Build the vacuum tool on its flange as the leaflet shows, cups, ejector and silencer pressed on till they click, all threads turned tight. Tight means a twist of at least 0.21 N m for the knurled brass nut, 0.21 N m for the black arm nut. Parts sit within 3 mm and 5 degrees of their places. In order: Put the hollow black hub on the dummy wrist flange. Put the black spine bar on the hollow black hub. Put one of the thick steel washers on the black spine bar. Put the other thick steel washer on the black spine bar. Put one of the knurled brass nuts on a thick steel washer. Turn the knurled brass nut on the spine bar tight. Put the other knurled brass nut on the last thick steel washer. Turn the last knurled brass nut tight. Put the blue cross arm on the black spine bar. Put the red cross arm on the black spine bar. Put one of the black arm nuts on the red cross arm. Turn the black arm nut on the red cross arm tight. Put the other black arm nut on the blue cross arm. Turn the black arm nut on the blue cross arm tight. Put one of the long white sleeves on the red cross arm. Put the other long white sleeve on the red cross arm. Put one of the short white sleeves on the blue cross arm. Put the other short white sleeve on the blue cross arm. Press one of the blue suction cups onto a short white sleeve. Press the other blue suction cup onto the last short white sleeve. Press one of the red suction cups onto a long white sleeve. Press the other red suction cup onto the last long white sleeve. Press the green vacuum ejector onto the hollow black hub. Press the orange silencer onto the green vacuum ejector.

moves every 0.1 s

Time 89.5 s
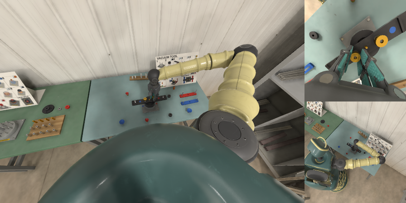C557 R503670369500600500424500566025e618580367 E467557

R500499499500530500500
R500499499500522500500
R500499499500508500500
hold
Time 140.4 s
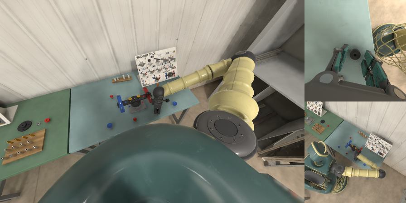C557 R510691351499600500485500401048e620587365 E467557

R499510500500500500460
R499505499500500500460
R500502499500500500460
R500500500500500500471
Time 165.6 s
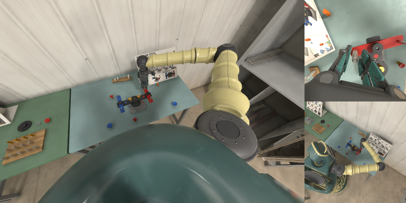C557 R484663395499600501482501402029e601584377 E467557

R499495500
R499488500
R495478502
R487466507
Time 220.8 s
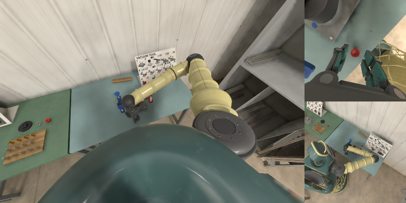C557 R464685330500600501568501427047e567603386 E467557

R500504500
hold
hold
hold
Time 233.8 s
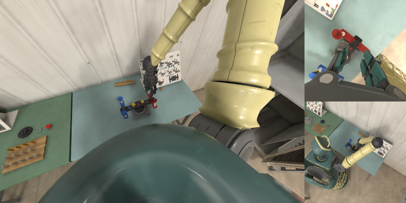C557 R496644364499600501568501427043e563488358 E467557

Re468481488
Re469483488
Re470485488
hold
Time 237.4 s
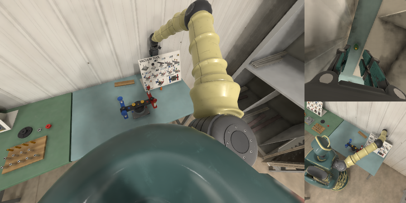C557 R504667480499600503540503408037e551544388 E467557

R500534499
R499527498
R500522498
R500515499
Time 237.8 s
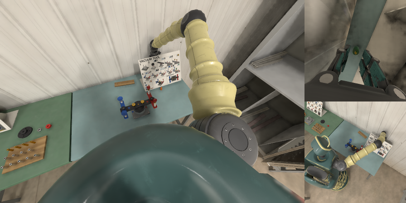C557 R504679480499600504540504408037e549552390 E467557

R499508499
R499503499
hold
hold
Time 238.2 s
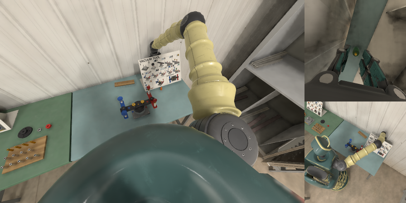C557 R504680481499600504540504408037e549554390 E467557

R499506499
R499512498
R500518498
R500518499
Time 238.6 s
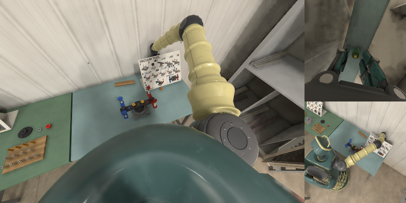C557 R504686480499600504540504408037e548557390 E467557

R500515499e494510501
R499508499500501500463
R499503499
hold
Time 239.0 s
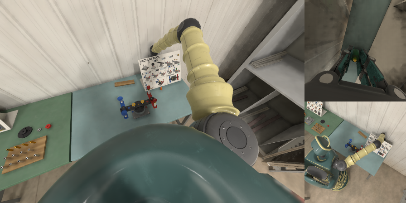C557 R504689480499600504539504408021e546560391 E467557

R500500499
hold
hold
R500496500
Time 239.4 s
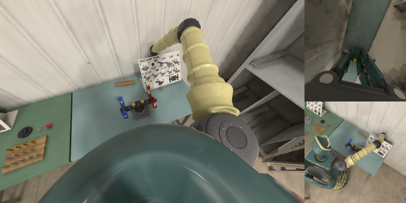C557 R504689480499600504539504408020e546560391 E467557

R500492500
R499484499
R499476499
R499466500
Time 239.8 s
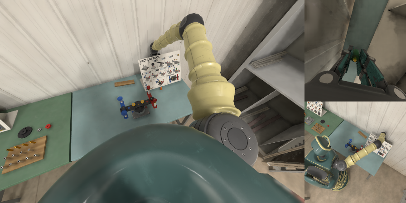C557 R504682480499600504539504408020e548556390 E467557

R500460499e507473496
R499452499e507467494
R499446499e509464491
R498440497e510462490
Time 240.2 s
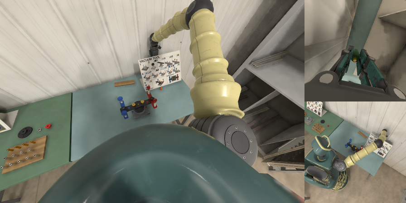C557 R504661480498600504539505408020e552542387 E467557

R496437494e510461488
R493436491e509460486
R489438486e507460485
R484441479e505459483
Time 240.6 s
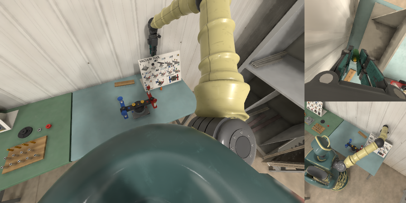C557 R501638476498600504539505408020e556525382 E467557

R481447471e504459481
R478456461e503460480
R475467452e501462480
R474482445e499466480
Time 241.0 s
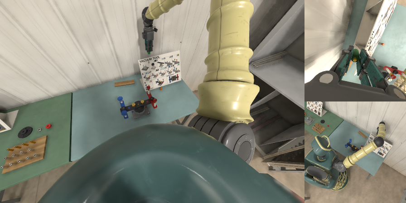C557 R491618458499600505539505408020e558507373 E467557

R475493441498500500500e498470482
R477503440e496475484
R479509439
R483514439499500499500
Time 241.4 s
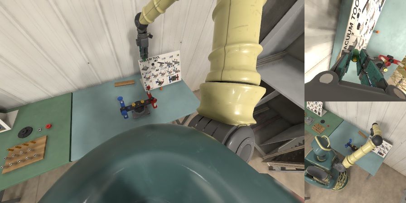C557 R482620432499600504539504408020e556495365 E467557

R484516439e487482487
R486520440e484484489
R487522440e481486490
R489524440498500500500e477487490
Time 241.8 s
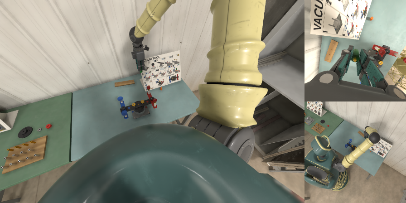C557 R476629407500600503539503408020e549487360 E467557

R491524442e473489490
R491526442e468490491
R492527443e462492490
R493529443e454494489
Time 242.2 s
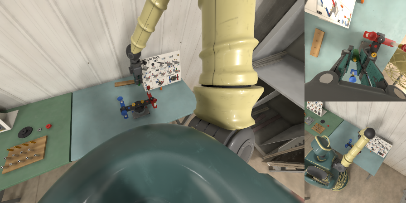C557 R473640382500600502539502408020e534482355 E467557

R494530445e448497488
R495531447e441500486
R496532452e437505484
R497530462e440509485
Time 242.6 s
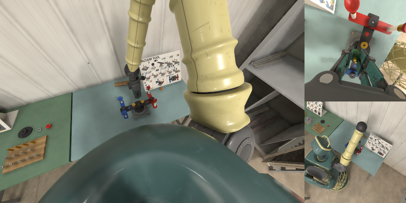C557 R471655361500600502539502408020e508482349 E467557

R498526473499499500500e450512488
R499519484
R500513492
R500506498
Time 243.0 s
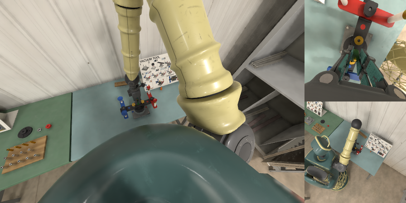C557 R470662355500600501540501408020e491487345 E467557

hold
hold
hold
R501502500
R501504501
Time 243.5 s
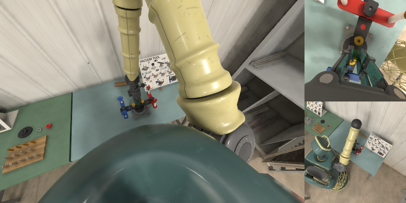C557 R470663355500600501540501408020e490487345 E467557

R500505501
R500505501
R500505500
R500505499
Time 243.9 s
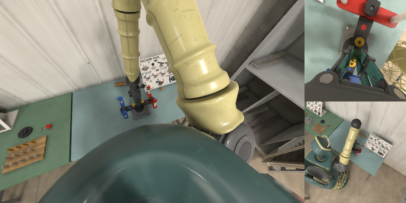C557 R470665355500600501540501408020e488489346 E467557

hold
hold
hold
R500504499
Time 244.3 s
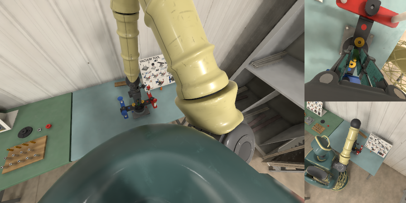C557 R470666355500600502540502408020e487490345 E467557

R500509499
R499510499
R499510500
R499511499
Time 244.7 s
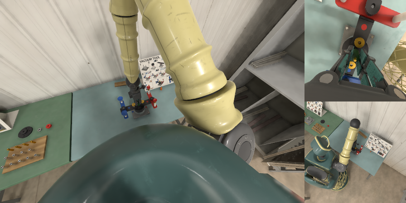C557 R470667356500600502540502408020e484492346 E467557

R499510500
R499505500
R499500499
R499497499
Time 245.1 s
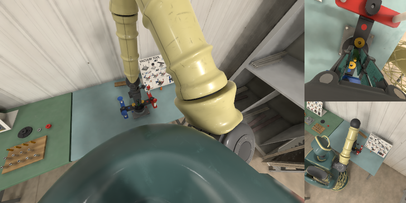C557 R470667355500600502540502408020e485491345 E467557

R499496499
R499495499
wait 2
R499495499500500500517
hold
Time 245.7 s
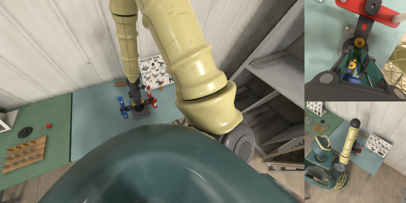C557 R470667355500600502540502408021e485491345 E467557

hold
hold
R501498501
R501491502
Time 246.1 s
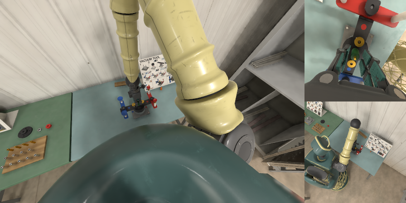C557 R470666355500600502540502408038e487490345 E467557

R504481504
R509470510e549479506
R518464521e569478511
R528464532e584483515
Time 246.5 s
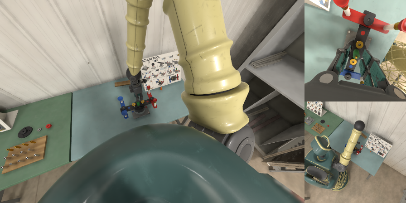C557 R473656359500600502540502408038e507482348 E467557

R535470541499501500500e587491517
R538479545e580500516
R540488547500500500497e571508514
R541496548e562514514
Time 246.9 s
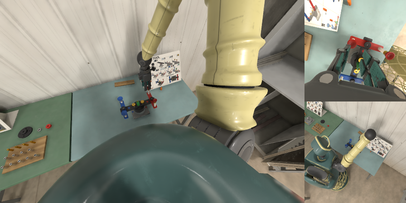C557 R490644378499600501539501408036e542481354 E467557

R541504548500500499500e552519515
R541512548e542524516
R540522546e533528519
R536530542500500500500e524532521
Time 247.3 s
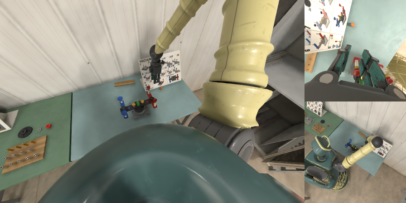C557 R508648398499600500540500408035e563491361 E467557

R532540537
R526547531
R520551524e496538525
R514551516e488536523
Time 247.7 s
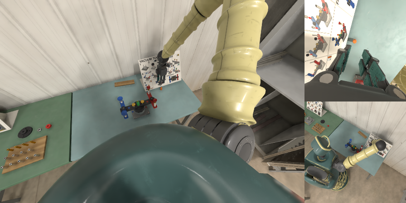C557 R519667412499600499539500408035e568508371 E467557

R508545509e485531520
R503536504
R501526501
R500517500
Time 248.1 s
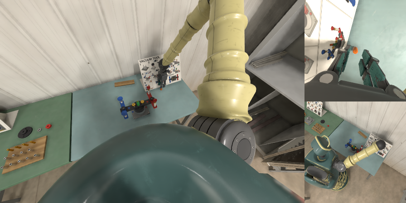C557 R522684415499600500539500408035e564520378 E467557

R500509499
R499504499
hold
hold
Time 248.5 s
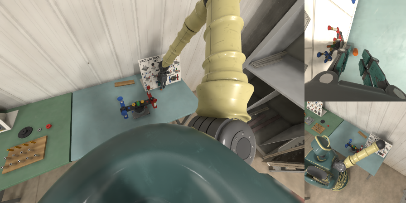C557 R522686415499600500539500408035e563522380 E467557

hold
R500505500
R500511500
R500516500
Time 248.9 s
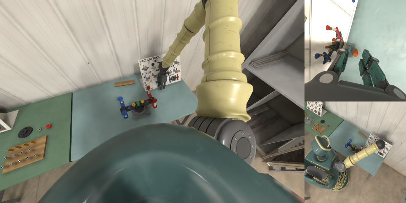C557 R522689415499600500539500408035e562524381 E467557

R500517500
R500513500e490510505
R499508499500500500466e492505503
R499503499e497502501
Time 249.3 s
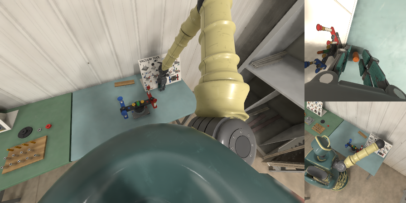C557 R522695415499600500539500408030e559528382 E467557

Re499501500
hold
hold
hold
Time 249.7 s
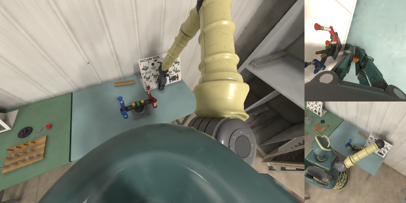C557 R522695415499600500539500408013e559528382 E467557

R499494499
R499487499
R499475499
R498464497500499500500
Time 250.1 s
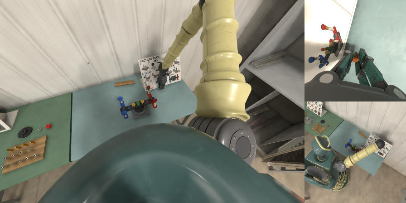C557 R522689415499600500539500408013e561523380 E467557

R494452493500498500500e513464482
R490445488500497500500
R483443481500496499500
R478446475499494499500e502459475
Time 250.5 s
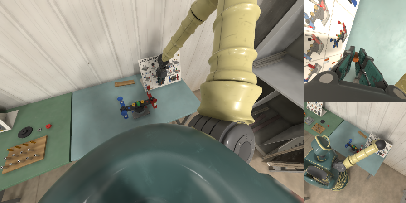C557 R518667410499600501543501410013e566507371 E467557

R472451469499492499500
R468457464499491500500
R464464459499490500500
R462471456499489500500e479474482
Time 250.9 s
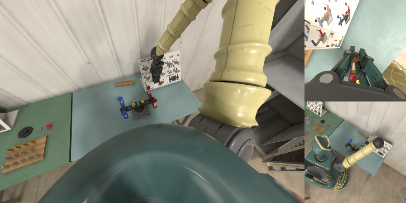C557 R505649395499600501555501416013e563491361 E467557

R460479454500489500500
R457486452500488500500
R457493450499487500500e461487491
R458501451499488500500e454491493
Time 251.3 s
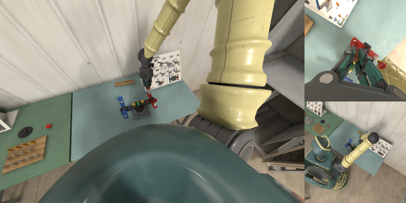C557 R488642375500600501569501427013e547482355 E467557

R461510454499489500500e447497496
R464518459499489501500e442502497
R472525468499492501500
R481527478499495501500
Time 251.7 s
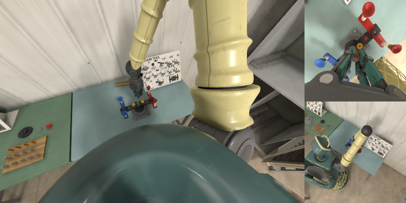C557 R473649358500600501579500438013e522482353 E467557

R491522489499497501500
R497515496
R500507499
R500502499
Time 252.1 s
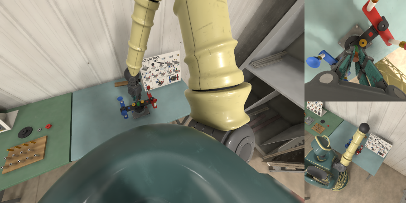C557 R470655355499600500580500440013e512486354 E467557

hold
hold
hold
hold
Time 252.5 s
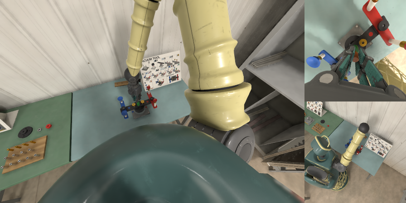C557 R470656355499600500580501440013e512486354 E467557

R500500500
R500501500
hold
R500500500
hold
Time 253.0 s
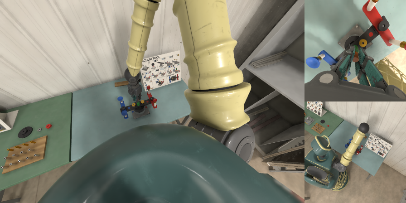C557 R471656355499600500580500440013e512486354 E467557

hold
R500502500
R499505500
R499506500
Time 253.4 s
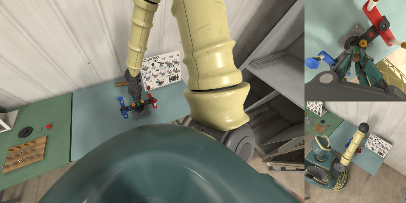C557 R471657355499600500580500440013e511487354 E467557

R500505500
R500505499
R500505499
hold
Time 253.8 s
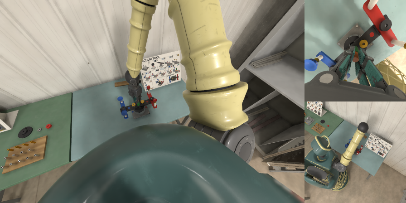C557 R470659355499600500580501440013e508488354 E467557

hold
hold
R500504500e487501495
R500508500e481503495
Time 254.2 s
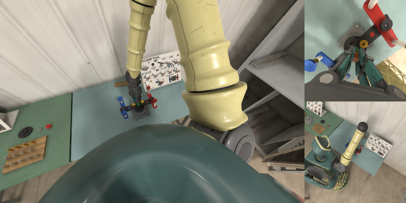C557 R470660355499600500580501440013e506488354 E467557

R499509500e483505496
R500510500e485506498
Re487506499
Re489506500
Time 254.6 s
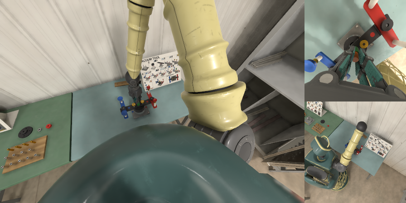C557 R470661356499600500580501440013e503488354 E467557

R500506500
R500501500
R500499500
R500497500
